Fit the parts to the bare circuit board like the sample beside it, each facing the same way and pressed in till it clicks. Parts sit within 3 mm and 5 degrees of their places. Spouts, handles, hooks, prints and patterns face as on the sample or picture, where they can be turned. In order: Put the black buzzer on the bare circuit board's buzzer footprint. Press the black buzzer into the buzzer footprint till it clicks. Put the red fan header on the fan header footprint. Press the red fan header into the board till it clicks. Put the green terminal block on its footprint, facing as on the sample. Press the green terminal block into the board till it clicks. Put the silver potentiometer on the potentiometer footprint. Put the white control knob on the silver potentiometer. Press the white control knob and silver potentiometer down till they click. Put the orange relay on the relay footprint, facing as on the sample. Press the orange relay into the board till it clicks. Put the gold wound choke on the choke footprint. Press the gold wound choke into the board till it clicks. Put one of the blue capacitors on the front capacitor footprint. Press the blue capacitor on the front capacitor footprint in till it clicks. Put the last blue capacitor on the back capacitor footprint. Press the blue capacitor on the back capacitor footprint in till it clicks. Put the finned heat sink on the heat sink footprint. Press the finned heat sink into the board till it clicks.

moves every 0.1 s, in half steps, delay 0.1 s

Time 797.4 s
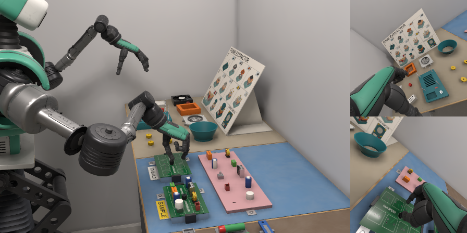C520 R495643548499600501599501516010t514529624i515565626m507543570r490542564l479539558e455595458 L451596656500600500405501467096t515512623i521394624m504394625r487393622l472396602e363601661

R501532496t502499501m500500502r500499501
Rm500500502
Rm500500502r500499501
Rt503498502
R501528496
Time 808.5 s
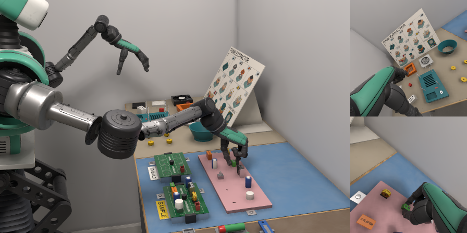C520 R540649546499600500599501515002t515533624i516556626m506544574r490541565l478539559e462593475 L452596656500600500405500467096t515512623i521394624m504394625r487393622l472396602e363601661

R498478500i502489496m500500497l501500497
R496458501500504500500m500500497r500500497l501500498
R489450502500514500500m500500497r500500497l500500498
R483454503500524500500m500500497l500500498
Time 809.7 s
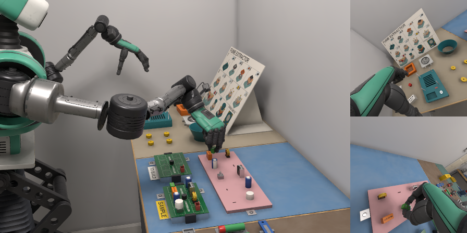C520 R523638551499600500573501432001t515534624i517556626m506545564r490542557l478541551e466586489 L452596656500600500405500467096t515512623i521394624m504394625r487393622l472396602e363601661

R447500513500582502500r499501499e502462569
R447498513498582502500e496466566
R447498513500582502500e495470562
R449498513500582502500e490476553
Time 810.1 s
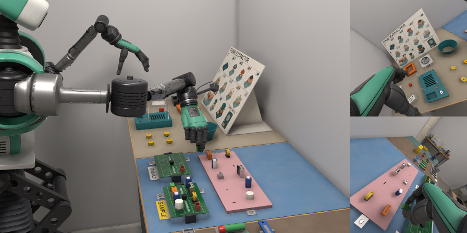C520 R511638553500600500521500402001t515534624i517556626m506545563r490542556l478541551e466578503 L452597656500600500405500467096t515512623i521394624m504394625r487393622l472396602e363601661

R449498513500582502500e490478545
R446500515500582502500e492482533
R446500515500584502500e494492519
R449498513502582502500e500494500
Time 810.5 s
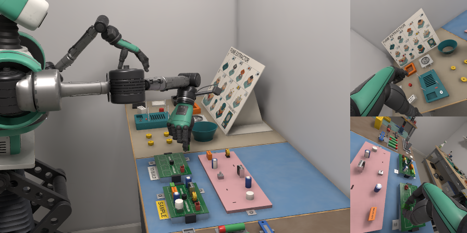C520 R500638556500600500461500408001t515534624i517556626m506545563r489542556l478541551e464573512 L452597656500600500405500467096t515512623i521394624m504394625r487393622l472396602e363601661

R449498511502580502500e506496481
R451500511502578502500e510502467
R453502512502572502500
R457502511502566502500
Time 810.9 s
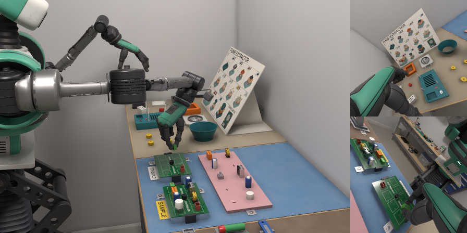C520 R491638558500600499420500440001t515534624i517556626m506545563r489542556l478541551e465572509 L452597656500600500405500467096t515512623i521394624m504394625r487393622l472396602e363601661

R464510508502556502500t503510497r500501500
R472520507502544500500
R480524507502532500500
R487522504502520502500
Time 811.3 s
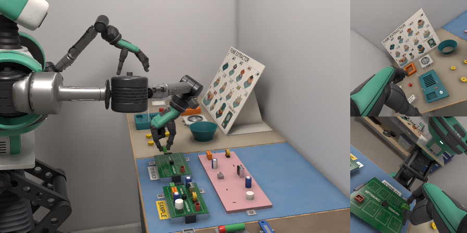C520 R483640560500600500403500477002t516534624i517556626m506545563r490543556l478541551e467575499 L452596656500600500405500467096t515512623i521394624m504394625r487393622l472396602e363601661

R494514501
R498504500500502500500
R500500500
hold
hold
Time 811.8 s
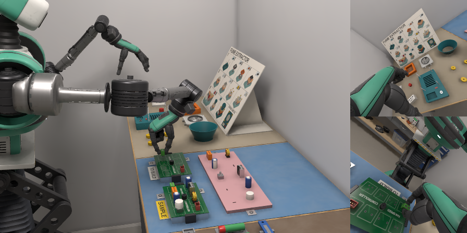C520 R481643560499600500401499486002t516534624i517556626m506545563r490543556l478541551e467576497 L452596656500600500405500467096t515512623i521394624m504394625r487393622l472396602e363601661

R498502500500496500500
R496502499500494502500
R498504500500496502500
R498506500500498500500
R498506500
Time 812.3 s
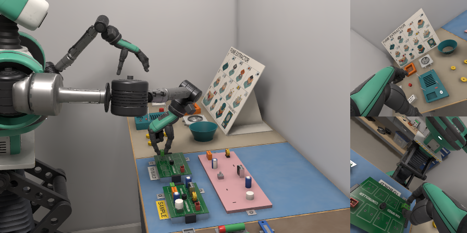C520 R481644560498600500401498483002t516534624i517556626m506545563r490543556l478541551e467577498 L452596656500600500405500467096t515512623i521394624m504394625r487393622l472396602e363601661

R500504500
R500504500
R500504500
hold
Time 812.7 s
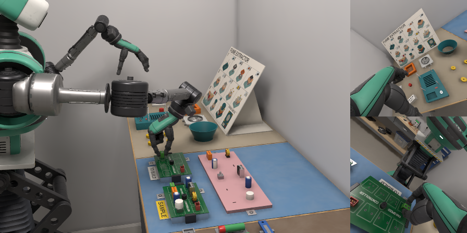C520 R481645560499600500402499482002t516534624i517556626m506545563r490543556l478541551e467577498 L452596656500600500405500467096t515512623i521394624m504394625r487393622l472396602e363601661

hold
hold
Rt500505499i500494498
R500498498t500501500i500499500
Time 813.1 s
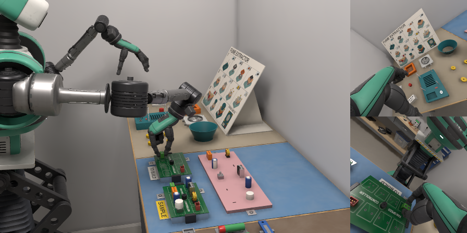C520 R481645560499600500402499482002t516534624i517556626m506545563r490543556l478541551e467577498 L452596656500600500405500467096t515512623i521394624m504394625r487393622l472396602e363601661

Rt500499500i500501500
R500498500t500499500i500502500
R500496500t500498500i500502500
R500492500t501497500i500502500
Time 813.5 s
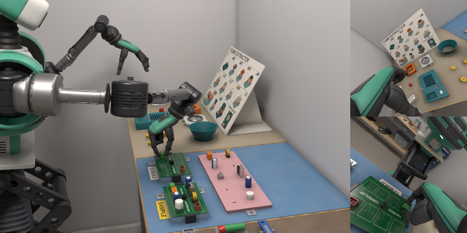C520 R481645560499600500402499482005t516532624i516558626m506545563r490543556l478541551e467577498 L452596656500600500405500467096t515512623i521394624m504394625r487393622l472396602e363601661

R498482500t501496500i500503500
R494474499t500498500i499505500m500498503r500498504l500499503
R482482497500502500500t499500500i499504499m500499504r500499504
R473494493500504500500m500499507r500498507l501498506
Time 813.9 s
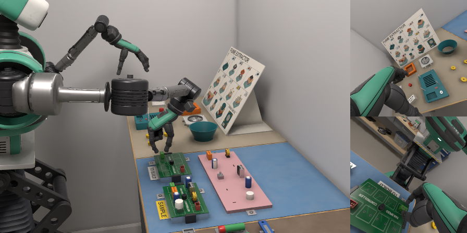C520 R480641560499600500402499483009t516529624i516562626m507544565r490542558l478541552e467576497 L452596656500600500405500467096t515512623i521394624m504394625r487393622l472396602e363601661

R481504494t499501500r500500504
R494510499r500500503l500500503
R500514500m500500502r500500502l500500502
R500518500m500500502r500500502
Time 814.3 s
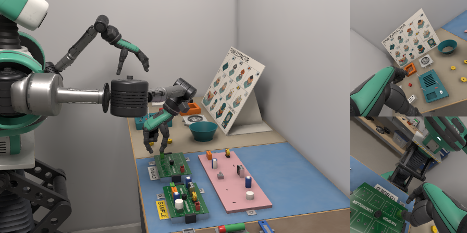C520 R477641559499600500401499484009t516530624i515564625m507543570r490541563l478539557e467576494 L452596656500600500405500467096t515512623i521394624m504394625r487393622l472396602e363601661

R498522500m500500502
R498526500m500500502r500499501l501500501
Rt498499501m500500502r500499501
Rt497498501
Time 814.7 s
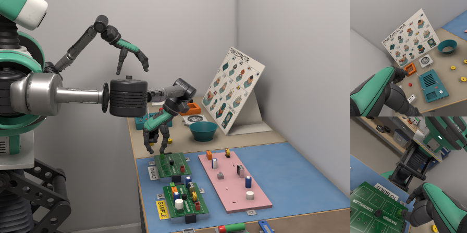C520 R477642560501600500401501484008t517531624i515564625m507543573r490540565l479539559e467576494 L451596656500600500405501467096t515512623i521394624m504394625r487393622l472396602e363601661

hold
Rt496498501
R498522498t496497501
R498510498
R498498498t496492501i500504500
R502492498499494504500t496492501
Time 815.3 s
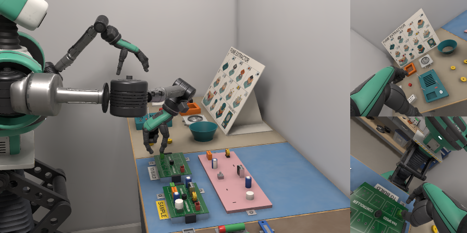C520 R477642559500600500401500484009t515530624i515564625m507543574r490540565l479539559e467576494 L451596656500600500405500467096t515512623i521394624m504394625r487393622l472396602e363601661

R507488497500488502500t497492501r500500501
R512486492500476500500t501499500
R517488487500466500500t503502499
R526494482500454500500
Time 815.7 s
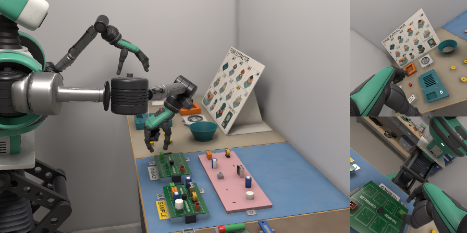C520 R479639558500600500404500471018t513523625i516568625m507543574r490540566l479539559e467575496 L452596656500600500405500467096t515512623i521394624m504394625r487393622l472396602e363601661

R530498479500444500500
R535500478500436500500e498470532
R537500476500432500500e496452532
R542498473498426500500e494458519
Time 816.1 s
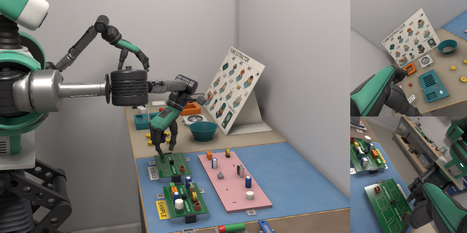C520 R486639553499600500425499433016t515525624i516568625m507543574r490540566l479539559e467571501 L452596656500600500405500467096t515512623i521394624m504394625r487393622l472396602e363601661

R542498471498424500500
R542500471500422500500
R544500469500422498500
R542500471500422498500
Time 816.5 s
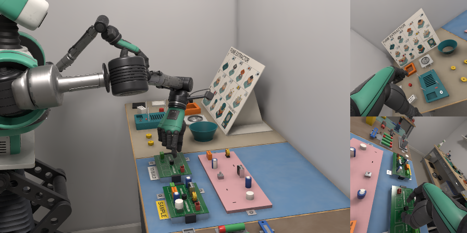C520 R495639547499600500473499404016t515525624i516568625m507543574r490540566l479539559e467564503 L452596656500600500405500467096t515512623i521394624m504394625r487393622l472396602e363601661

R540500471500422500500
R540500471500422500500
R542500471500422500500
R542500473500422500500
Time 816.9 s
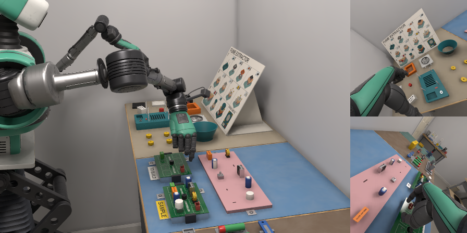C520 R504639542499600500525500403016t515525624i516568625m507543574r490540566l479539559e467559494 L452596656500600500405500467096t515512623i521394624m504394625r487393622l472396602e363601661

R542500473500424498500
R542500471502424498500
R542500471502424500500
R540500473500424500500e483506418
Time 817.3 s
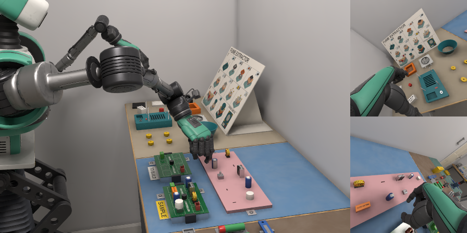C520 R514639535499600500579500438016t515525624i516568625m507543574r490540566l479539559e466555480 L452596656500600500405500467096t515512623i521394624m504394625r487393622l472396602e363601661

R538500472500428498500e480516419
R535500474502434498500e478514429
R533500477502442500500e479518439
R528504481500452500500
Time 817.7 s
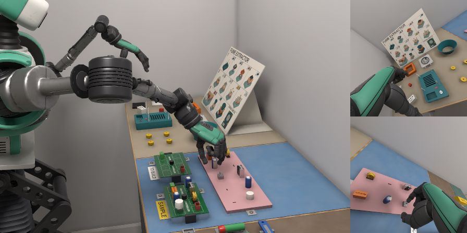C520 R522639529499600499599501486016t515525624i516568625m507543574r490540566l479539559e462556464 L452596656500600500405500467096t515512623i521394624m504394625r487393622l472396602e363601661

R523512484500460498500
R516516489502472498500
R509514494502484500500
R503508496
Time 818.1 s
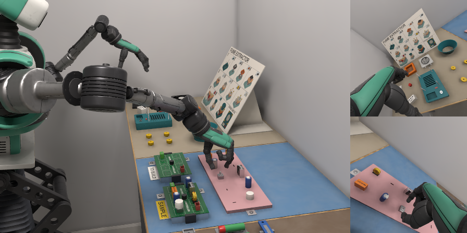C520 R527642527500600500599500513016t515525624i516568625m507543574r490540566l479539559e459559457 L452596656500600500405500467096t515512623i521394624m504394625r487393622l472396602e363601661

R500502498500498500500
hold
hold
R500512500
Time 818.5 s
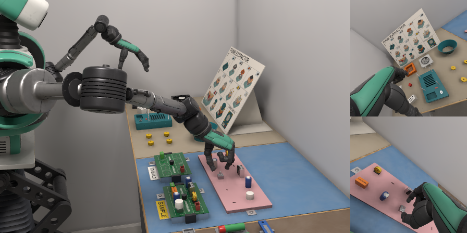C520 R527643526499600500599501515016t515525624i516568625m507543574r490540566l479539559e459560457 L452596656500600500405500467096t515512623i521394624m504394625r487393622l472396602e363601661

R502524498e504518503
R502526498e502524500
R500522500t500502500i499499500e502522500
R500514500t500504500i499496500
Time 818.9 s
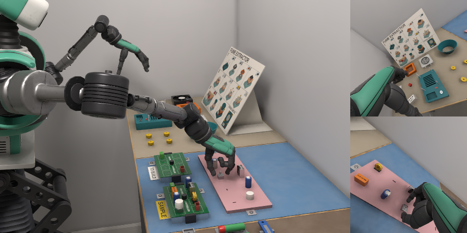C520 R528647526499600500599501515016t515525624i516568625m507543574r490540566l479539559e460563457 L452596656500600500405500467096t515512623i521394624m504394625r487393622l472396602e363601661

R498510500i500496500
Rt500504500i500496500
Rt500503500i501496500
Rt500503500i501496500
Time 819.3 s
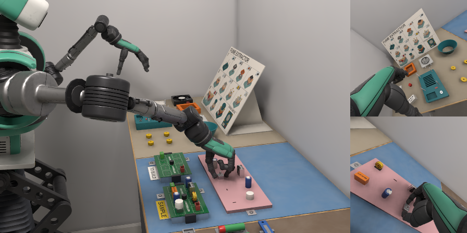C520 R527649526499600500599501515009t515530624i515564625m507543574r490540566l479539559e460565457 L452596656500600500405500467096t515512623i521394624m504394625r487393622l472396602e363601661

Rt500503500i501495500
Rt500503500i500495500
R500496500t500501500i500498500
R500478500t500505498i500495498m500500499r500500498l500500499
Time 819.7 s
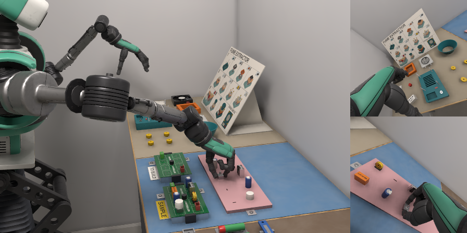C520 R527649526499600500599501515006t515531624i516560626m507543574r490540566l479539559e460564457 L452596656500600500405500467096t515512623i521394624m504394625r487393622l472396602e363601661

R498456500t501510497i502491496m500500497r500500497l500500497
R487446502t501511496i502490496l501500497
R471448503t501511497m500500497r500500497
R450468507m500500497r500500497l501501498
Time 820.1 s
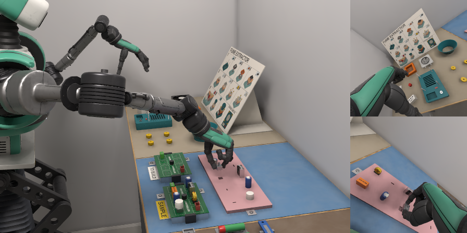C520 R526640526500600500599500515004t515532624i516560625m507543571r490540563l479539557e458562455 L452596656500600500405500467096t515512623i521394624m504394625r487393622l472396602e363601661

R433490510500502500500i501490497m500500497l500500498
R424500513m500500497r500500497l500500498
R421500512m500500497l500500498
R419500512m500500497r500501497l500501498
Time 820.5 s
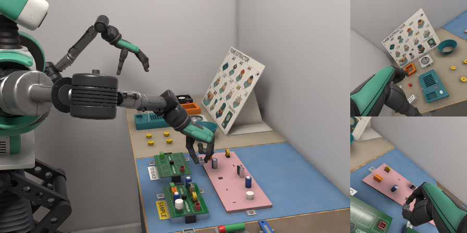C520 R513637528500600500599500514004t515533624i516560625m507543568r490540561l479540554e455561450 L452596656500600500405500467096t515512623i521394624m504394625r487393622l472396602e363601661

R419502512e493496493
R423514512m500501497r500501498l500501498
R429524511500502502500
R444530508
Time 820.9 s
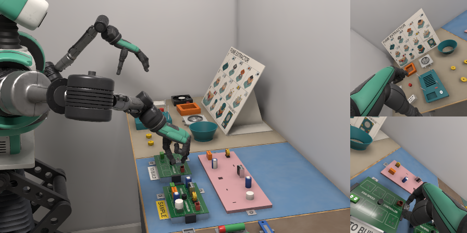C520 R494639531500600500599500514004t515533624i516560625m507544564r490541557l478541552e453561447 L452596656500600500405500467096t515512623i521394624m504394625r487393622l472396602e363601661

R462528505r500501499l500501499
R481516503
R496506501
Rr499501499
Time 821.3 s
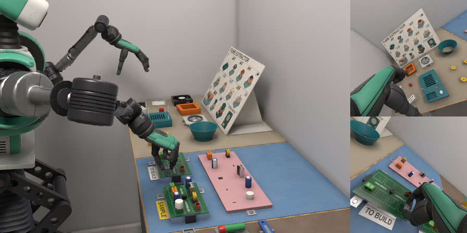C520 R487644532500600500599500513005t515533624i516560625m507545563r490542556l478542551e454563448 L452596656500600500405500467096t515512623i521394624m504394625r487393622l472396602e363601661

hold
hold
R500502500
R500506500
R498506500
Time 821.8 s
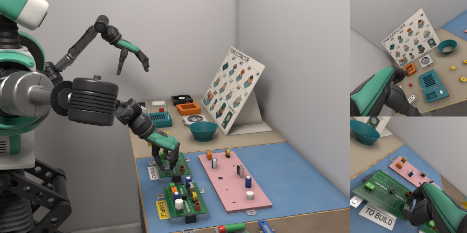C520 R487644532500600500599500513005t515533624i516560625m507545563r490543556l478542551e455563449 L452596656500600500405500467096t515512623i521394624m504394625r487393622l472396602e363601661

R500506500
R500506500
hold
hold
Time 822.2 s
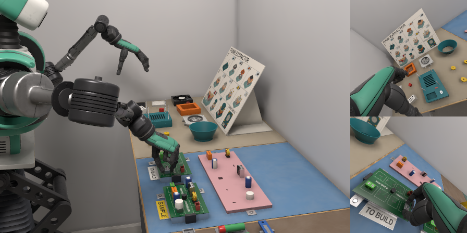C520 R487646532500600500599500513005t515533624i516560625m507545563r490543556l478542551e455564449 L452596656500600500405500467096t515512623i521394624m504394625r487393622l472396602e363601661

R500500500
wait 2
Rt500505499i501495499
R500498500t500501500i500500501
Rt500499500i500501500
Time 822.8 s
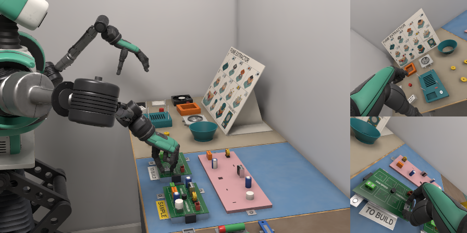C520 R487646532500600500599500513005t515532624i516560625m507545563r490543556l478542551e455564449 L452596656500600500405500467096t515512623i521394624m504394625r487393622l472396602e363601661

Rt500499500i500501500
Rt500498500i499502499
R500498500t500497500i499503500
R500494500i500502500
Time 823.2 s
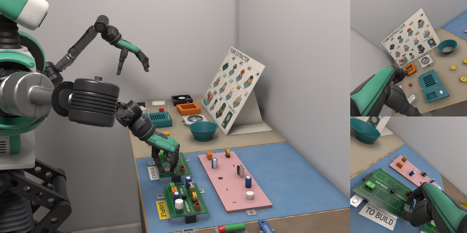C520 R487646532500600500599500513008t515530624i515562625m507545563r490543556l478542551e455564449 L452596656500600500405500467096t515512623i521394624m504394625r487393622l472396602e363601661

R500488500t500499500i500502500m500500502r500499502l500499502
R498474500i500502500m500500504r500499504l500499503
R500462498t500499500i499503500m500497506r501497505l501498506
R510468492t500495500i500506500m499499507r500499506l501499504
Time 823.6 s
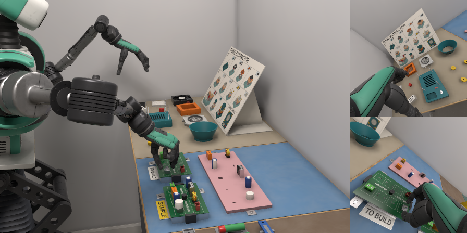C520 R487642532500600500599500513012t515528624i515565625m507544566r490541559l478541553e454563448 L452596656500600500405500467096t515512623i521394624m504394625r487393622l472396602e363601661

R523480486i500505500m499500504
R543486473m500501504r500501503l500500502
R560490462m500500502r500500502
R573494454m500500502r500500502l500500502
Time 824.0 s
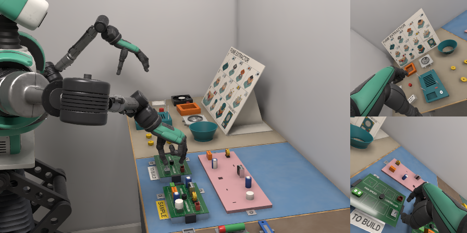C520 R492638528500600500599501513018t515524624i515570625m506543571r490540564l478540557e452562445 L452596656500600500405500467096t515512623i521394624m504394625r487393622l472396602e363601661

R581496448500498500500m500500502r500500502e483496481
R585498444e491494492
R585500444
R585500444l501499501
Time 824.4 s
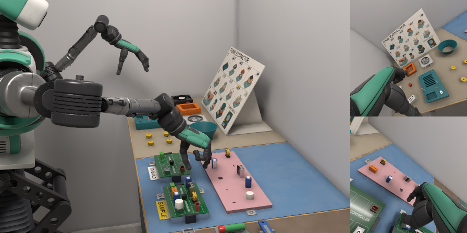C520 R512637516499600500599501514019t515523624i515571625m506543574r490540566l478540559e448561441 L452596656500600500405500467096t515512623i521394624m504394625r487393622l472396602e363601661

R585500446
R585498446
R583502446
R576514451500498498500
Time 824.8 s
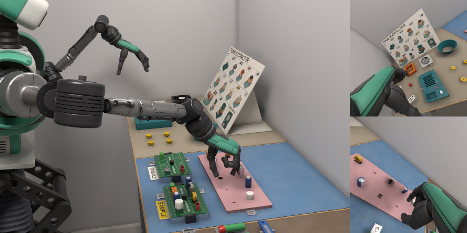C520 R531637505498600500599502514019t515523624i515571625m507543574r490540566l479539559e449561442 L452596656500600500405500467096t515512623i521394624m504394625r487393622l472396602e363601661

R566524459
R548530470
R530530481
R514520490
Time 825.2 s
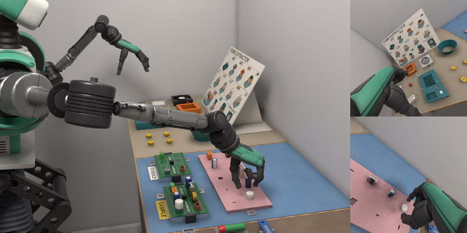C520 R544642497499600500599501515019t515523624i515571625m507543574r490540566l479539559e453564447 L452596656500600500405500467096t515512623i521394624m504394625r487393622l472396602e363601661

hold
hold
hold
R498508500
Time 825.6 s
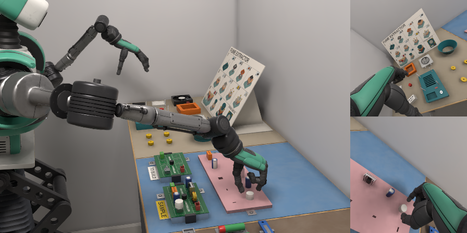C520 R545644496499600500599501515019t515523624i515571625m507543574r490540566l479539559e454565448 L452596656500600500405500467096t515512623i521394624m504394625r487393622l472396602e363601661

R500518502
R500520502
R500516500t500502500i500497500
R500510500498500500500t500504500i500495500
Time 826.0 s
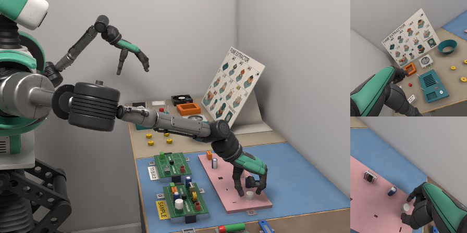C520 R545647497499600500599501515019t515523624i515571625m507543574r490540566l479539559e455566449 L452596656500600500405500467096t515512623i521394624m504394625r487393622l472396602e363601661

R498506500t500504500i500495500
Rt500504500i500494500
Rt500504500i500495500
Ri500494500
